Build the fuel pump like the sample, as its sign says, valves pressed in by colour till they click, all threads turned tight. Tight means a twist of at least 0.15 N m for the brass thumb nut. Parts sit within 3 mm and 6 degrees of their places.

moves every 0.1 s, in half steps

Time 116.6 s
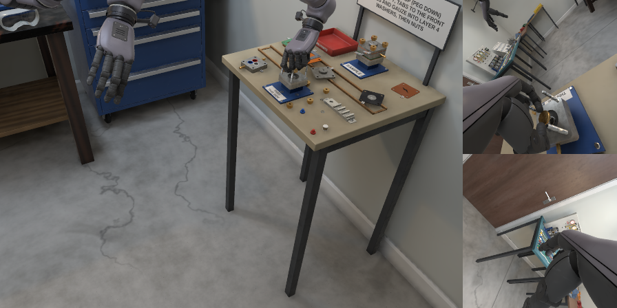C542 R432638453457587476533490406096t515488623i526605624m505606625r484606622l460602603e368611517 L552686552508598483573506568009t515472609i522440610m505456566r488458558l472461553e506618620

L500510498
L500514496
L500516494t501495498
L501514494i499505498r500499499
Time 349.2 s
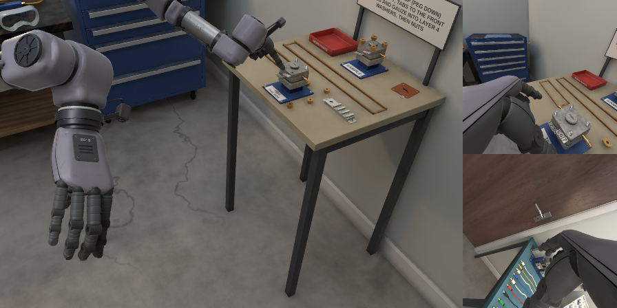C542 R443631349464587466556490417096t515488623i526605624m505606625r484606622l460602603e365604395 L532668543556580521535500406069t515512623i525400626m505457574r489460566l473462560e442610536

L509502511494508521500t500494502i500503500
L520506520491512537500t500491501i499506499
L528510526488518553500t500489501i499509500
L533510529487522561500t500489499i499509496
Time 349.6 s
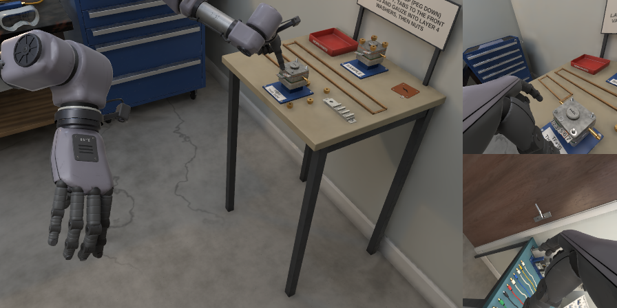C542 R443631349464587466556490417096t515488623i526605624m505606625r484606622l460602603e365603395 L535671547531595510524502403055t515501625i525407626m505457574r489460566l473462560e450609543

L531510530489522563500t500490495i499510493
L522508522494516547500t500490490i499510488
L515506511497510530500t500490487i499510487
L504504506499504516500t500490488i499510491
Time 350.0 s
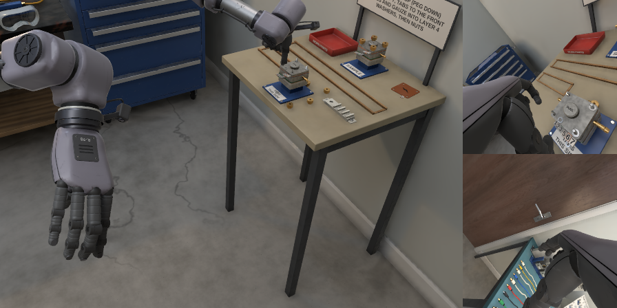C542 R443631349464587466556490417096t515488623i526605624m505606625r484606622l460602603e365603395 L538672551503600503514503401036t515489616i524420614m505457574r489460566l473462560e464607547

Lt500490493i499510496
Lt500489497i499510499
Li499506500
Li499506499
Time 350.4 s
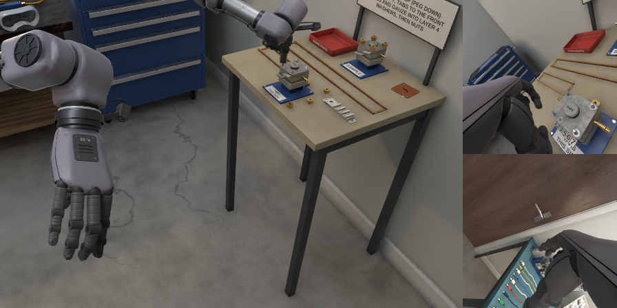C542 R443631349464587466556490417096t515488623i526605624m505606625r484606622l460602603e365603395 L538673551501600504513503401017t515476609i523432610m505457574r489460566l473462560e465607547

Li500504500
hold
Lt500499500
Lt500497500
Lt500496500
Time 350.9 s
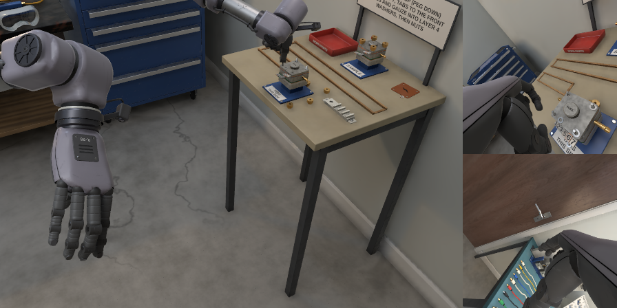C542 R443631349464587466556490417096t515488623i526605624m505606625r484606622l460602603e365603395 L538673551501600504514503401013t516474609i522436610m505457574r489460566l473462560e465607547

Lt500499499i500502499
Lt500497498i499505498m500500498r500499498l500500498
Lt500499500i500500499m500499500r500499500l500500499
Li500499500m500500501r500500501l500500501
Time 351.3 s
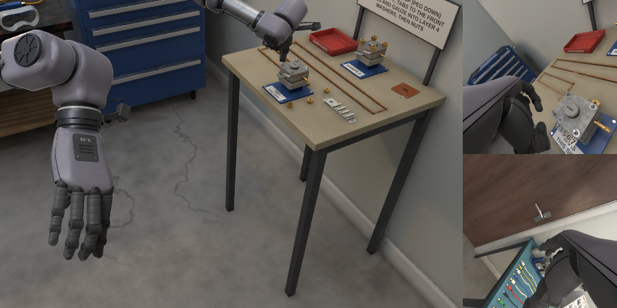C542 R443631349464587466556490417096t515488623i526605624m505606625r484606622l460602603e365603395 L538673551501600504514503401008t516471608i522439609m505457573r489460565l473462559e465607547

Li500497501m500500501l500500501
hold
hold
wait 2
L508512501
